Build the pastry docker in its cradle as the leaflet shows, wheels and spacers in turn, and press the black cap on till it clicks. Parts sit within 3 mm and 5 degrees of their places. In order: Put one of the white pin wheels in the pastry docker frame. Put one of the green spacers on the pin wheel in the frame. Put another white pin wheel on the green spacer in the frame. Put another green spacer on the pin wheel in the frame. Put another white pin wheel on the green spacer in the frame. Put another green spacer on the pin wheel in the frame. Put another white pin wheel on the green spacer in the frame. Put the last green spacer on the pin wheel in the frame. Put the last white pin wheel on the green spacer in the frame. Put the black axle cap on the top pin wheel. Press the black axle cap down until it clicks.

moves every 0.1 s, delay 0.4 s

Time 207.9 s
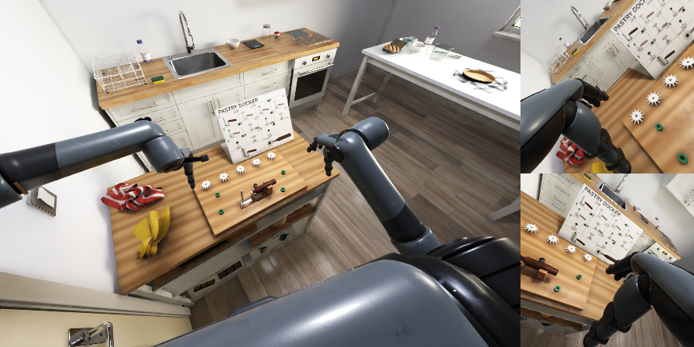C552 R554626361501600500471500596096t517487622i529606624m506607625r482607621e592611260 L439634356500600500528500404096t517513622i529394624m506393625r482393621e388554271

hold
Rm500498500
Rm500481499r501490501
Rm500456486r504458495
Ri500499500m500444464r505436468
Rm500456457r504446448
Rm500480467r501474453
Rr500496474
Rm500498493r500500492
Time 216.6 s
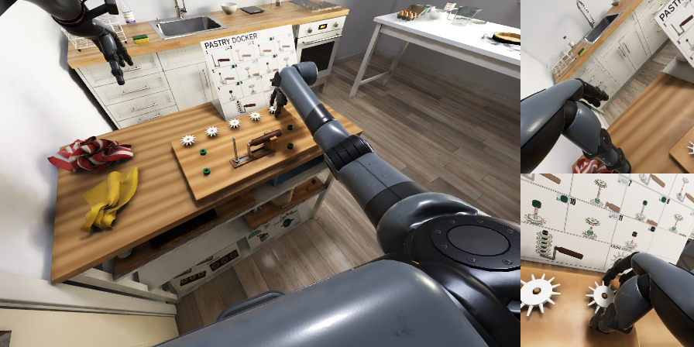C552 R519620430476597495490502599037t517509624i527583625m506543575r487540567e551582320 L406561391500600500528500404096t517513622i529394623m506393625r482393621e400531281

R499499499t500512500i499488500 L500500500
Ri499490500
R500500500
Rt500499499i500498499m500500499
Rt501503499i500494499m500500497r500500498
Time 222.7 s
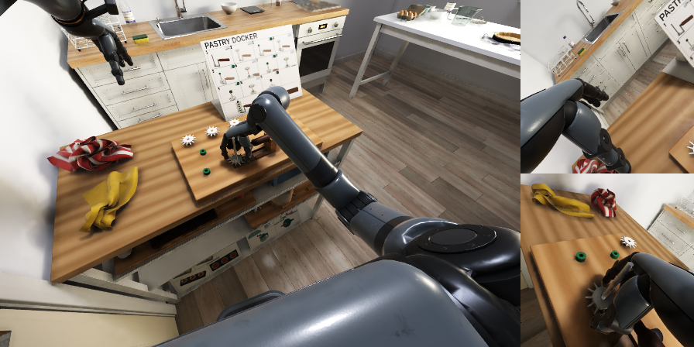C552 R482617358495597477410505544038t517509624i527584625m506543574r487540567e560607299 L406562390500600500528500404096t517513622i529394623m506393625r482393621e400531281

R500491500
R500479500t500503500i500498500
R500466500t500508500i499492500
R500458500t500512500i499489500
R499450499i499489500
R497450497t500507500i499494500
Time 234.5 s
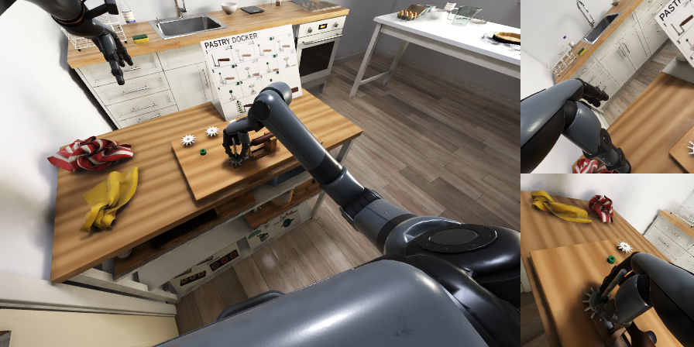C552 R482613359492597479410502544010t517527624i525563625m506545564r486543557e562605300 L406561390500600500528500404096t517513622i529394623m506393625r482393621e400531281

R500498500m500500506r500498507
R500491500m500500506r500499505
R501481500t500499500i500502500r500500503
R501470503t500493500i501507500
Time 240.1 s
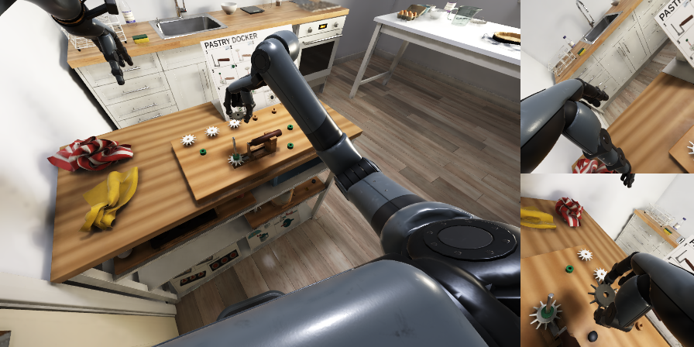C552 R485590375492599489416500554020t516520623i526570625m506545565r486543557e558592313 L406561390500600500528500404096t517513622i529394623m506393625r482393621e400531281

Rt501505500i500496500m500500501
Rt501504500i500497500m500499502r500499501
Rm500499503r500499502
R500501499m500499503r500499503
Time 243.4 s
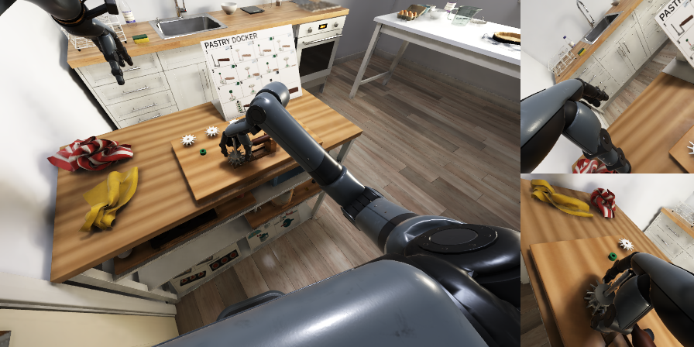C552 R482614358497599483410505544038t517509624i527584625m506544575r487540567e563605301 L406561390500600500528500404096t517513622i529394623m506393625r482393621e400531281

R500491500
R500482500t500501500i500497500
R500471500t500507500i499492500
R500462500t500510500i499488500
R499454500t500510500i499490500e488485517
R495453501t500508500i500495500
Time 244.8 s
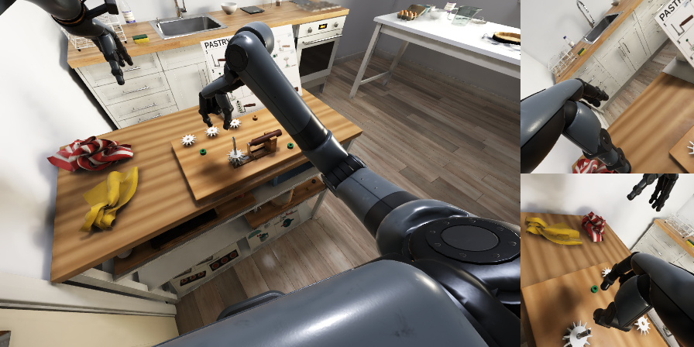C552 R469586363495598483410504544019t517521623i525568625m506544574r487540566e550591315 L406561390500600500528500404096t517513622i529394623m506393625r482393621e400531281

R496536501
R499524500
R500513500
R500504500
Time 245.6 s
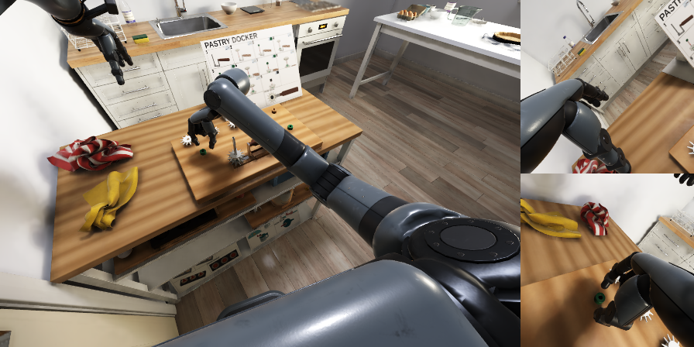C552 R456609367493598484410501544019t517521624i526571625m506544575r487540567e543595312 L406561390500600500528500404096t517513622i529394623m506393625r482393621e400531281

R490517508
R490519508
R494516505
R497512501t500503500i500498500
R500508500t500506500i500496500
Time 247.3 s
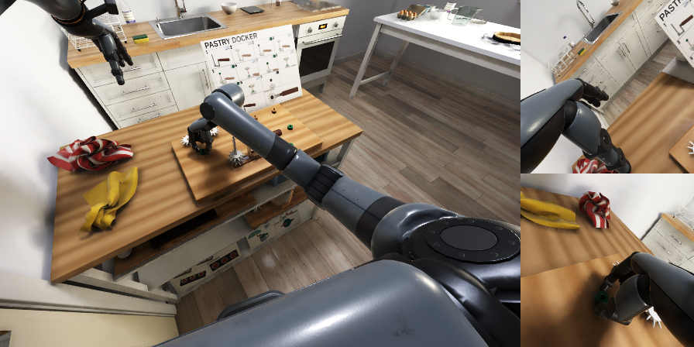C552 R451619371493598484410501544008t517529624i525565625m506544575r487540567e540596311 L406561390500600500528500404096t517513622i529394623m506393625r482393621e400531281

R528463492m500500497r500500497
R533464491m500500497r500500497
R535466491
R535466491499500500500m500500497r500501497
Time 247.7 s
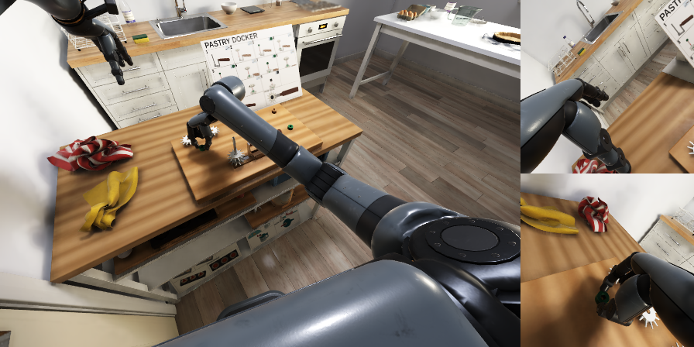C552 R453612370493599484410501544006t516531623i525563624m506544571r487540563e541594312 L406562390500600500528500404096t517513622i529394623m506393625r482393621e400531281

R534466490
R531468490m500500497
R525475493t503509497r500501499
R517484495
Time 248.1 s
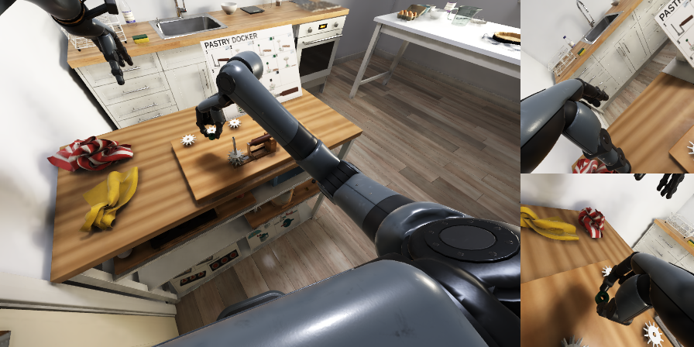C552 R466597366493599485410500544006t516531623i525563625m506544568r487540559e549594313 L406561390500600500528500404096t517513622i529394623m506393625r482393621e400531281

R508492498
hold
hold
hold
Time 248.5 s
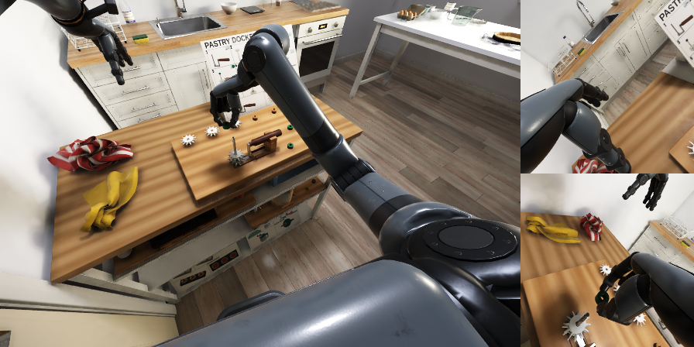C552 R479584362492599485411500545006t516531623i525563625m506544565r487541557e556592313 L406561390500600500528500404096t517513622i529394623m506393625r482393621e400531281

R503507494
R506514490
R505517491
R503516494
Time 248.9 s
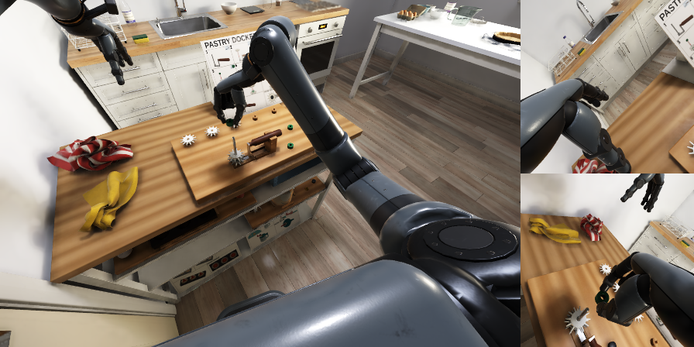C552 R481582362493598484410501545006t516531623i525563625m506544564r487542557e557592314 L406561390500600500528500404096t517513622i529394623m506393625r482393621e400531281

R500514498
R498511502
R498507502
R499506501
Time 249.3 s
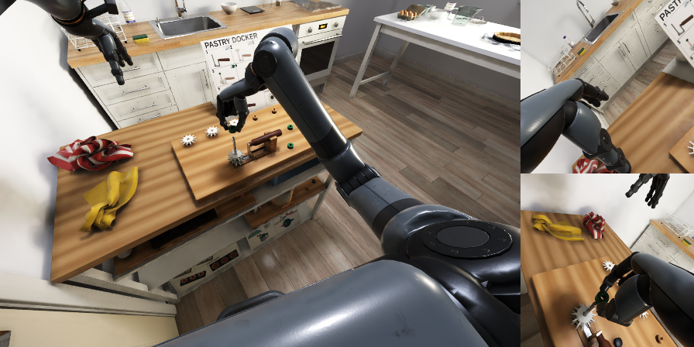C552 R482587359493598484410501545006t516531623i525563625m506544564r487542557e559595311 L406561390500600500528500404096t517513622i529394623m506393625r482393621e400531281

R500511499
R501518498
R501527498
R501532499
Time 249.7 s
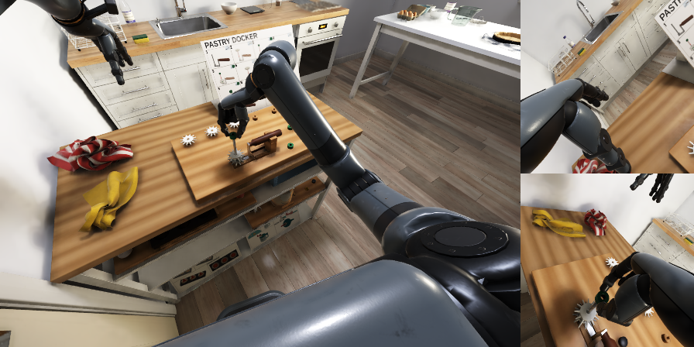C552 R482592359493598484410501544006t517531623i525563625m506544564r487542557e560597309 L406561390500600500528500404096t517513622i529394623m506393625r482393621e400531281

R501527500
R500517500t502507499i499492498m500501499r500501500
R500509500t501502499i500497499m500501500r500501500
R500505499t500499500i500501500m500499500r500499500
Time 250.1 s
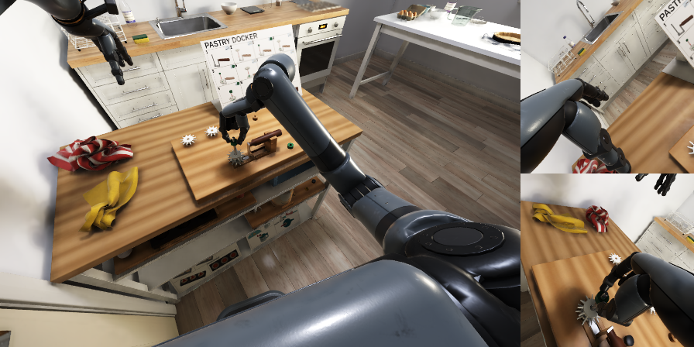C552 R482599358493598484410501544006t517531623i525563625m506544564r487542557e562601305 L406561390500600500528500404096t517513622i529394623m506393625r482393621e400531281

Rt500499500i500502500m500499501r500499500
R500500500t500499500i500502500
Rt500498500i500502500
Rt500495500i500504500m500500501r500500502
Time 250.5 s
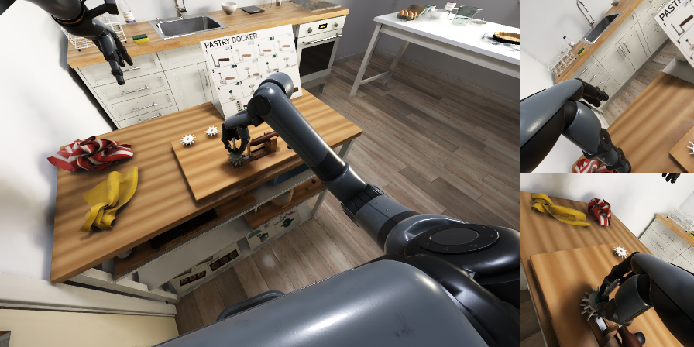C552 R482608358493598484410501544007t517530623i525563625m506545564r486543557e563603302 L406561390500600500528500404096t517513622i529394623m506393625r482393621e400531281

Rt500495500m500500505r500499505
Rt500496500m500500506r500498506
R500498500m500500506r500499506
R500490500i500501500m500500506r500500505
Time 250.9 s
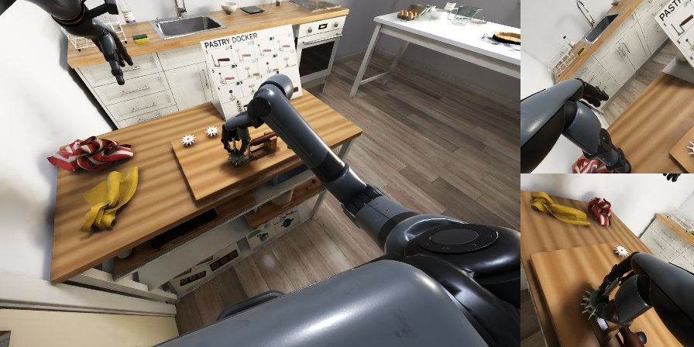C552 R482608358493598484410501544010t516528623i525566625m506544564r487542557e563604302 L406561390500600500528500404096t517513622i529394623m506393625r482393621e400531281

R500481502t500497500i500503500e494495506
R500477512t501491500i501508500r500500502
R499478525t500486500i501513500
R499492538499499500500
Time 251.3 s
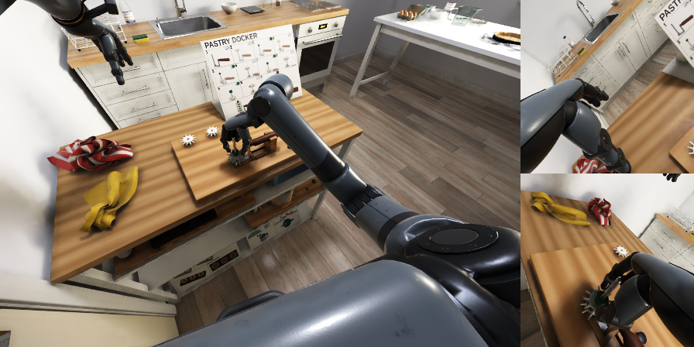C552 R482608358493598484410501544016t516524623i526569625m506544570r487540563e563604302 L406561390500600500528500404096t517513622i529394623m506393625r482393621e400531281

R498506549t500493500
R498513553499499501500m500500501
R498514554
R498514552500500500500
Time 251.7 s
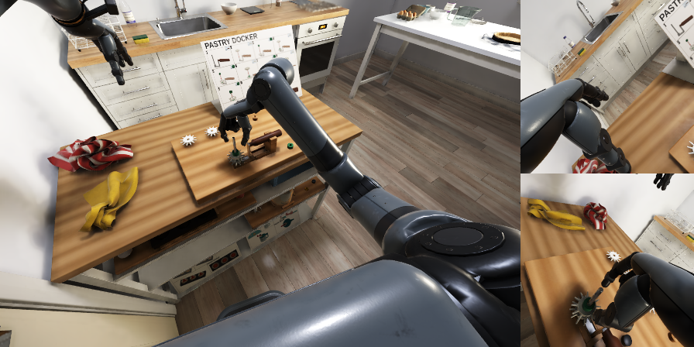C552 R482600364493598484410501544027t517516623i526577625m506543574r487540566e560599307 L406562391500600500528500404096t517513622i529394623m506393625r482393621e400531281

R498513550500500500500
R498510540
R499507528501500500500
R500504514
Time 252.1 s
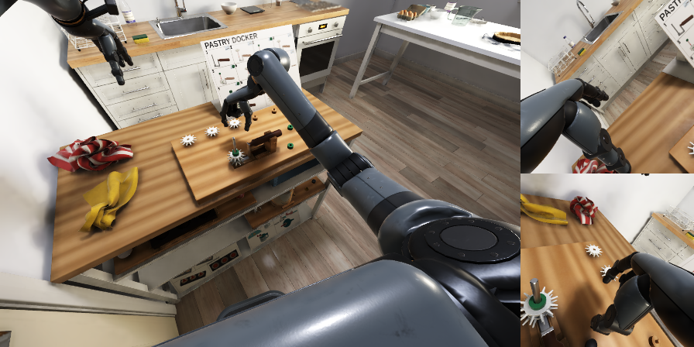C552 R482603385493598481410501543037t517509623i527583625m506543575r487540566e552589316 L406562390500600500528500404096t517513622i529394623m506393625r482393621e400531281

R500501504
hold
R501500500
hold
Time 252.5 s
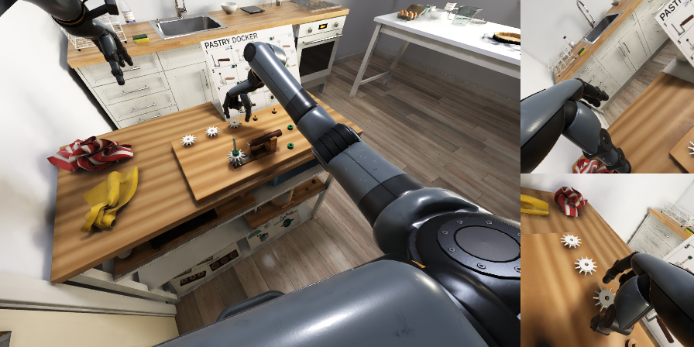C552 R482608402493598480409502542037t517509623i527583625m506543575r487540566e542574323 L406562390500600500528500404096t517513622i529394623m506393625r482393621e400531280

hold
R495507504
R490514508500499500500
R490516508
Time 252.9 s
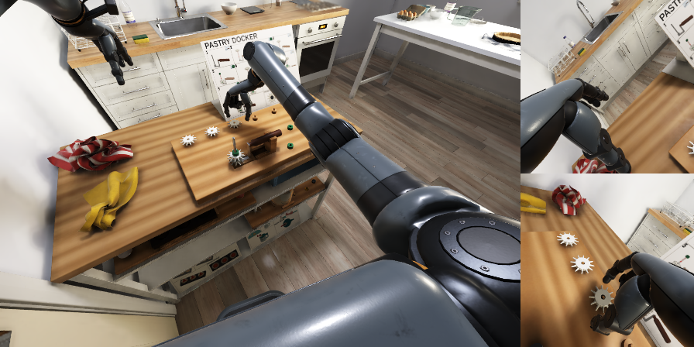C552 R482608403493598481409501542037t517509623i527583625m506543575r487540566e541573323 L406562390500600500528500404096t517513622i529394623m506393625r482393621e400531281

R487517502499497500500e477473501
R492515502500499500500e475466502
R501507505e484474499
R504503504e494488499
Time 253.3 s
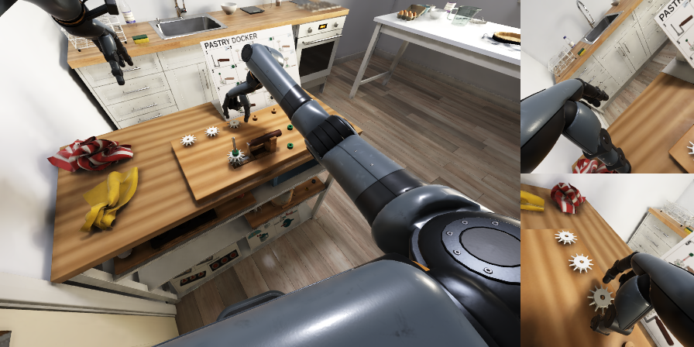C552 R480611405492598480409501542037t517509623i527583625m506543575r487540566e536570324 L406562390500600500528500404096t517513622i529394623m506393625r482393621e400531281

Re498498500 Le500500500
Re499501498
R500500500500500500500e501499498
Re500499498
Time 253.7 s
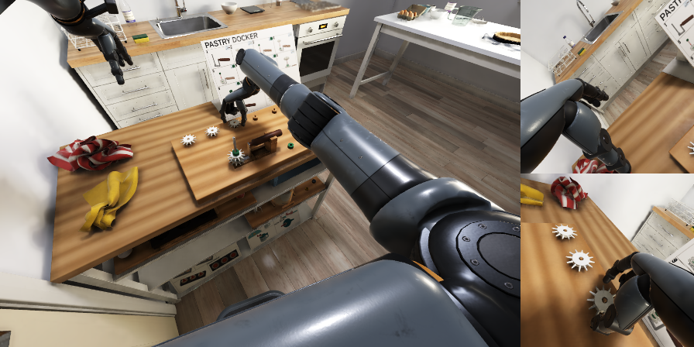C552 R477616406493598480408502540037t517509623i527583625m506543575r487540566e528558325 L406561390500600500528500404096t517513622i529394623m506393625r482393621e400531281

hold
hold
R500500503502501499500e522513503
R499502500504501499500e541526506
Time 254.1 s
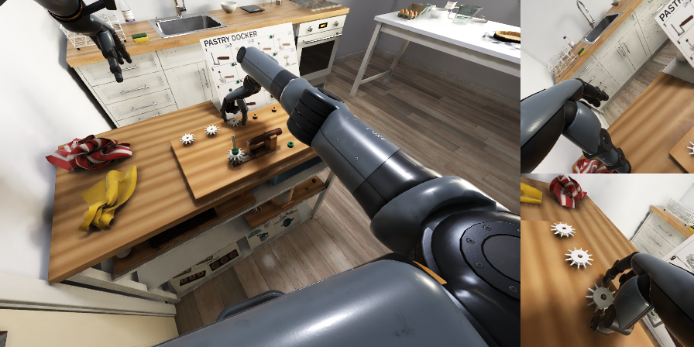C552 R477616407493598480409501541037t517509623i527583625m506543575r487540566e527556325 L406560390500600500528500404096t517513622i529394623m506393625r482393621e400530281

R500505497505500499500
R500507497504500499500
R499504499
hold
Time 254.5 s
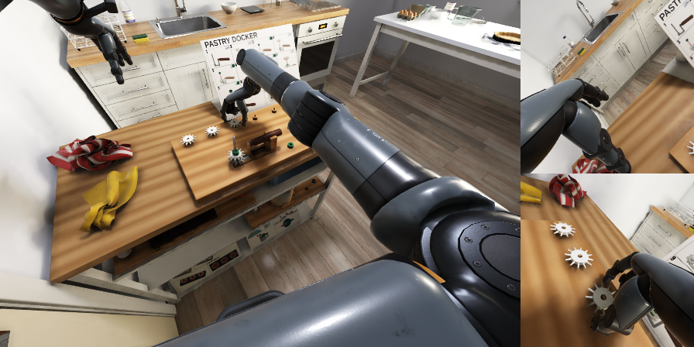C552 R477617407494598482409502541037t517509623i527583625m506543575r487540566e530559325 L406561390500600500528500404096t517513622i529394623m506393625r482393621e401530281

hold
hold
Rt500504500i500497500
Rt500509500i499491500
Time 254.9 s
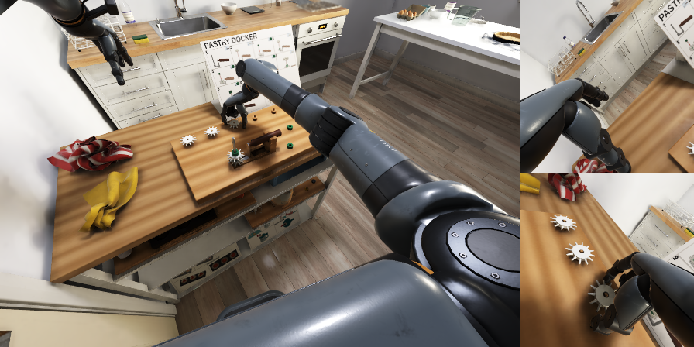C552 R477620407495599487409501542037t517509623i527583625m506543575r487540566e540566325 L406562390500600500528500404096t517513622i529394623m506393625r482393621e400530281

Rt500513500i499488500
Rt500503500i500498500m500500499
Rt501506499i500495499m500500497r500500498
Rt501506499i500495499r500500497
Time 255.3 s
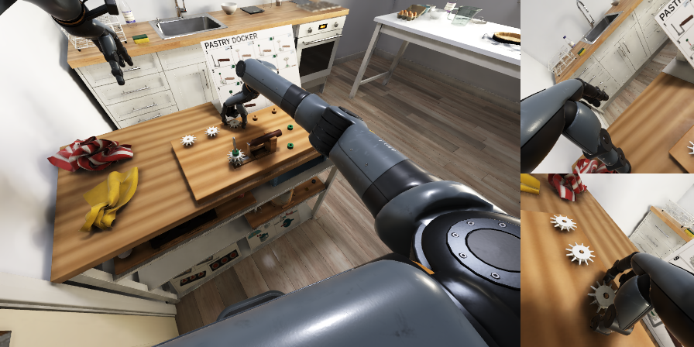C552 R477620407495599487409501541037t517510623i527583625m506543575r487540566e540566325 L406562390500600500528500404096t517513622i529394623m506393625r482393621e400530281

Rt501507499i500493499m500500497
Rt501507499i500494499m500500497r500500497
Ri500494499m500500497r500500497
Rt501507500m500500497
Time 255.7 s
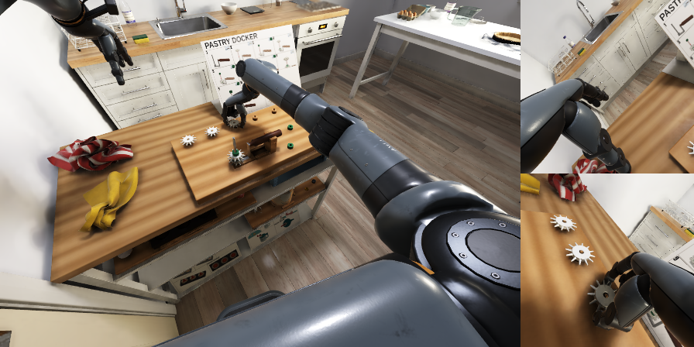C552 R477620407495599487409501541025t516517623i526575625m506544574r487540566e540566325 L406562390500600500528500404096t517513622i529394623m506393625r482393621e400530280

Rm500500497r500500497
Rt501506500i500496500m500500497
Rt501503500i500498500m500500497r500501498
Rm500501499
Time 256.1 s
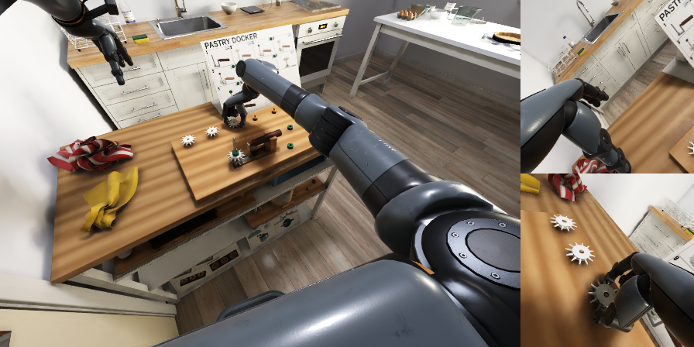C552 R477620407495599487409501541021t517520623i526572624m506544570r487540562e540566325 L406562390500600500528500404096t517513622i529394623m506393625r482393621e400530280

Rt501504500i500497500m500500501r500501501
R500499499
R500492499
R500484498
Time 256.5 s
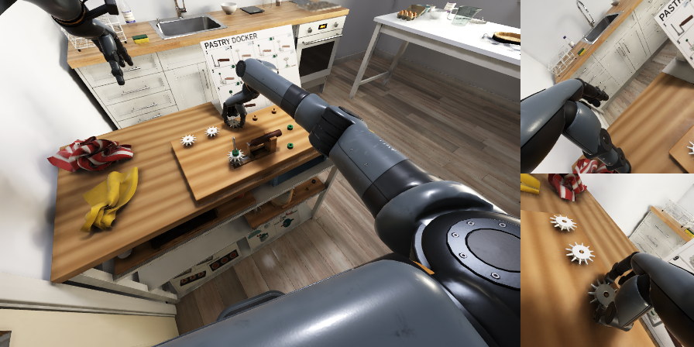C552 R477620407495599487409501541021t517520623i526572624m506544566r487541559e540566325 L406562390500600500528500404096t517513622i529394623m506393625r482393621e400530281

R500473491
R502467481
R505468469500501500500
R506472461t500505499i499495499m500500501r500500501
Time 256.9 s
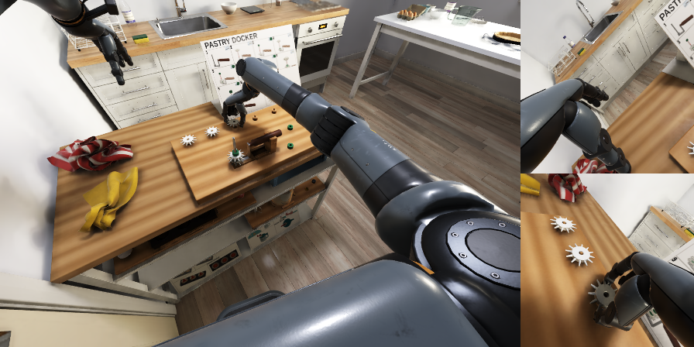C552 R477618406495599487409501541021t516520624i526572625m506544567r487542560e541566325 L406562390500600500528500404096t517513622i529394623m506393625r482393621e400530280

R506474457500501500500t500506499e544502493
R505474457t500507499i499493499m500501499r500500499
R504475457t501508499m500501498
R504474458499501500500i499492499m500500497r500501497
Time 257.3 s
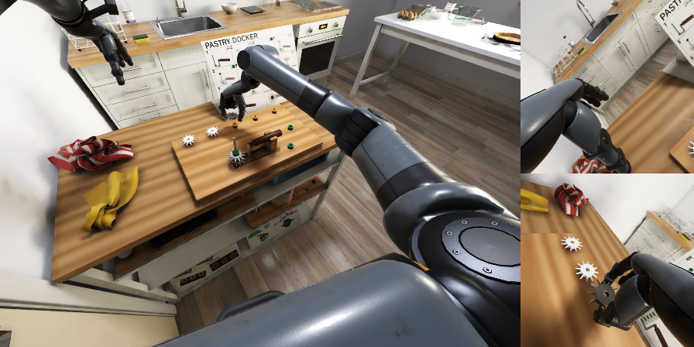C552 R478605397495599488409501542021t517520624i526572625m506544568r487542560e554567325 L406562390500600500528500404096t517513622i529394623m506393625r482393621e400530280

R505474459m500500497
R505476461500501500500t501508499r500501498
R504481469i499492498
R503488480
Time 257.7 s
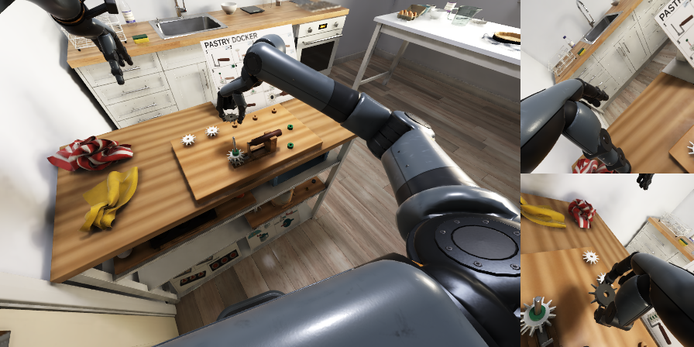C552 R479593379495599489410500543020t516521624i526571625m506545567r487542559e571567322 L406561390500600500528500404096t517513622i529394623m506393625r482393621e400530281

R501494491
Rt501507499i499495499
Rt502505500i500497500m500500501r500499501
Rm500500503r500499502
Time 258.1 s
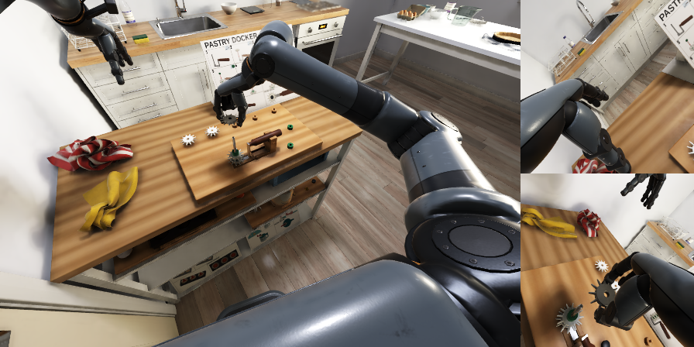C552 R481584364495599490411500545019t516521624i526570625m506544564r486543557e580565319 L406561390500600500528500404096t517513622i529394623m506393625r482393621e400530281

R500500499t501505499r500499503
R501505496500500499500m500500503
R502510493501500498500
R504515490502500497500
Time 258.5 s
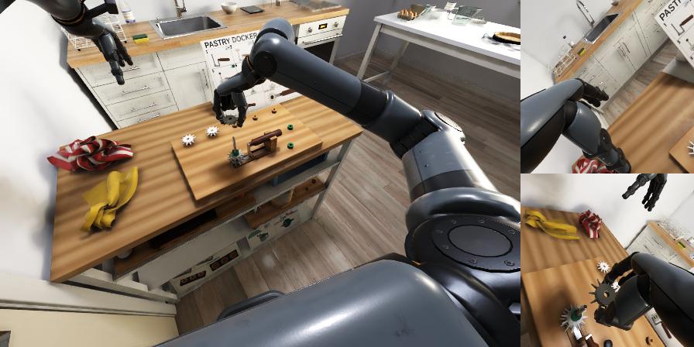C552 R481583362495599489411500545020t516521624i526571625m506544565r487542558e581565318 L406561390500600500528500404096t517513622i529394623m506393625r482393621e400530280

R504519489503500496500
R503518492
R501514496
R499511500
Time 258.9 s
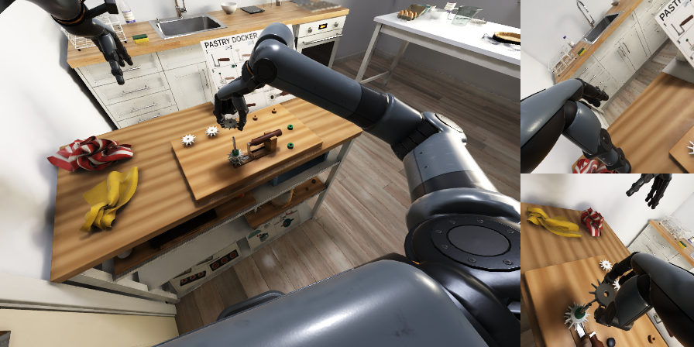C552 R481586361497599490410502545020t516522623i526571625m506544568r487542560e581565317 L406561390500600500528500404096t517513622i529394623m506393625r482393621e400530281

R498509502
R498507503
R499505501
hold
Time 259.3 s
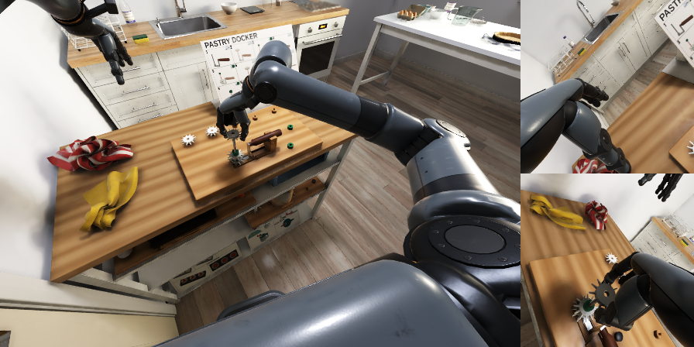C552 R482593358500600492411503545020t516522623i526571625m506544568r487542560e584568316 L406561390500600500528500404096t517513622i529394623m506393625r482393621e400530281

hold
hold
R501507499
R501515498
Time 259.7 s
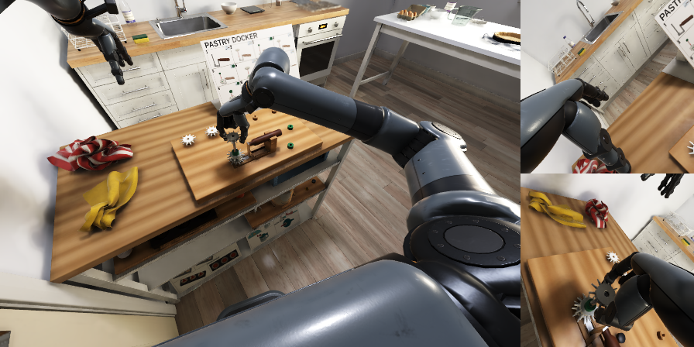C552 R482596359500600492411503545020t516522623i526571625m506544568r487542560e583569316 L406561390500600500528500404096t517513622i529394623m506393625r482393621e400530281

R501523498e503505496
R501526499
R501521500
R500513500m500500501r500500501
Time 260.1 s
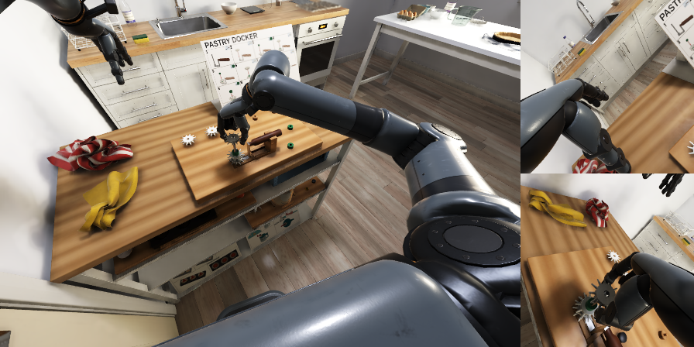C552 R482598358500600492411504545020t516522623i526571625m506544568r487542560e583570315 L406561390500600500528500404096t517513622i529394623m506393625r482393621e400530281

R499507500t501501500i500499500m500499502r500499502
R500504500t501493500i501507500m500499505r500499504
R500502500t501488500i501512500m500500505r500499505
R499500500t500487500i501512500m500500505r500499505
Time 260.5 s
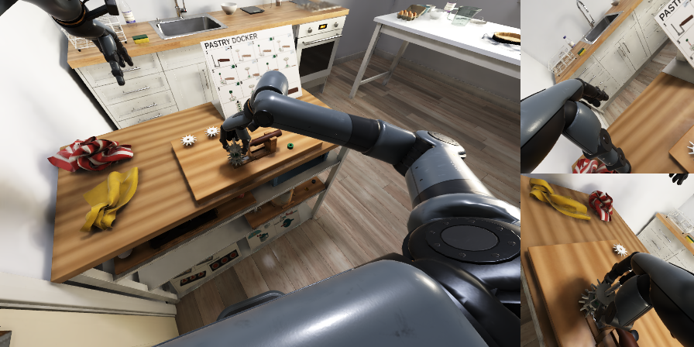C552 R482608358500600492411503544020t516522623i526571625m506544568r487542560e584573313 L406562390500600500528500404096t517513622i529394623m506393625r482393621e400531280

R498500500r500500503
Rt500496500
R499500500
Ri500499500
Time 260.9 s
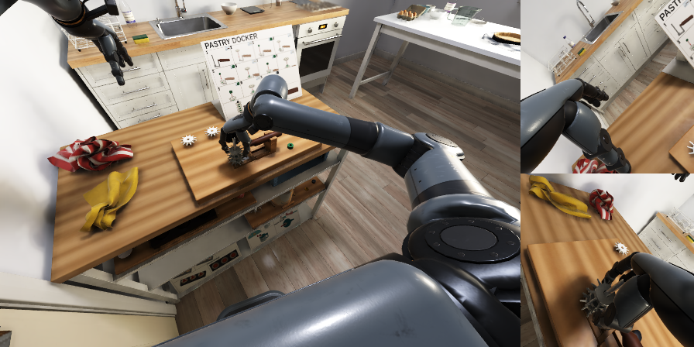C552 R482609358500600492411503545031t517514623i527580625m506544573r487540565e584574313 L406562390500600500528500404096t517513622i529394623m506393625r482393621e400531281

Rt500501500
hold
R500498500
R500490500
R500480500t500502500i500498500
R500468500t500507500i499492500
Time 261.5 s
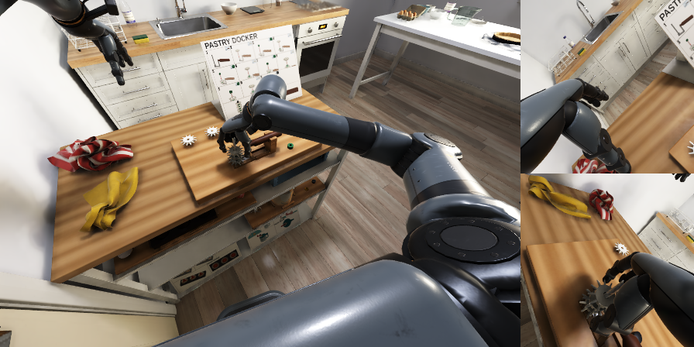C552 R481609358500600492411503545039t517508623i527584625m506543575r487540567e584574313 L406562390500600500528500404096t517513622i529394623m506393625r482393621e400531281

R501458500t500511500i499489500
R504452501t500510500i499490500
R508451502500501500500t500507500
R517464504499506500500t500499500i500496499m500500499r500500499
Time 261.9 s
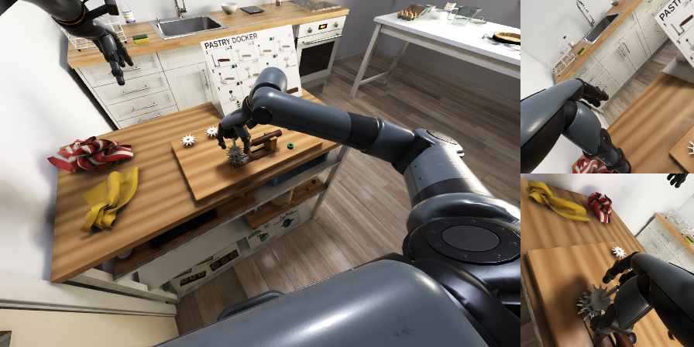C552 R481604358500600492411503545037t517509623i527583625m506543575r487540567e584572314 L406562390500600500528500404096t517513622i529394623m506393625r482393621e400531280

R526481507499511501500t500504499i499492498m500500497r500500497
R535498509498515502500t500502500i500499500m500501500r500499500
R540509511498518502500t500502500i500498500r500500501
R542515511498518502500i501504501m500500502
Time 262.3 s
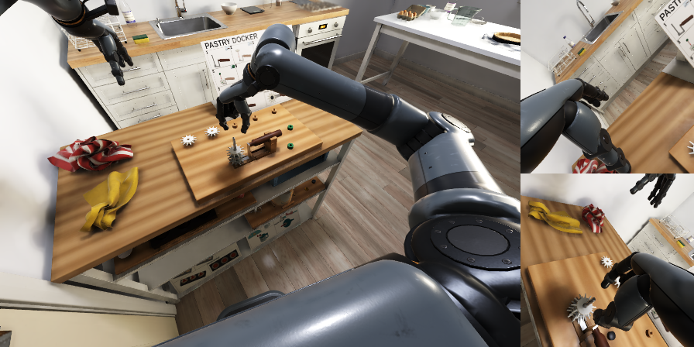C552 R484584359499600493411503546021t517520624i526572625m506543575r487540567e584565317 L406562390500600500528500404096t517513622i529394623m506393625r482393621e400531281

R543517511499518502500e532494472
R544518511499518502500e530489471
R544519511498518503500
R542520510498518503500
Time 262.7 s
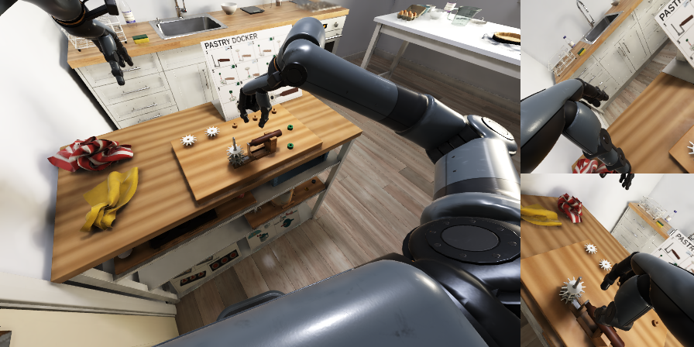C552 R499584363495599491424502565018t517522623i525568625m506544575r487540566e594562310 L406562390500600500528500404096t517513622i529394623m506393625r482393621e400531280

R539523510498517502500
R531529508499513501500
R523534506500509500500
R513532503500505500500
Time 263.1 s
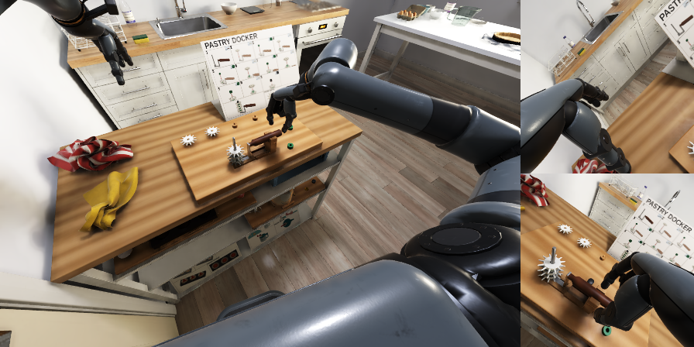C552 R518591367488599491444501583019t517521623i526571625m506544575r487540567e607558297 L406562390500600500528500404096t517513622i529394623m506393625r482393621e400530281

R505525501
R501514500
hold
hold
